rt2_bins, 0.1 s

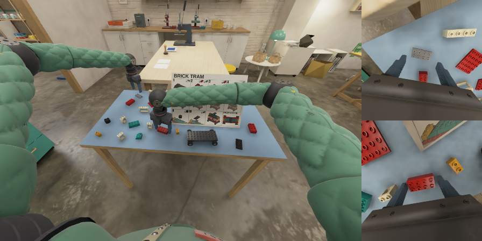R 604 164 21, 0 0 -100, -29 -96 0, 77. L 954 442 66, 0 0 -100, -53 -85 0, 77. Base. Head 6 43. Camera 147 13 540, 72 8 -69, 11 -99 0

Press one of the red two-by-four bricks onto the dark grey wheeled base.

0 128 128 128 128 127 127 77 128 128 128 128 128 128 77 128 128 128 128 128
